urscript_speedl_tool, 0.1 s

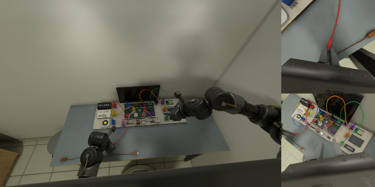R 154 587 329, -45 81 38, 65 0 76, 29. L -188 790 190, 9 99 10, 71 1 -71, 10. Base. Head -5 52. Camera 826, 0 79 62, 100 0 0

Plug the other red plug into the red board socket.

speedl(in_tool([0.000, 0.000, 0.000, 0.00, 0.00, 0.00]), a=5) # right
rq_move(188) # right
speedl(in_tool([0.002, 0.000, -0.010, 0.00, 0.00, 0.00]), a=5) # left
rq_move(255) # left
set_base([0.000, 0.000, 0.00])
set_head([0.00, 0.00])
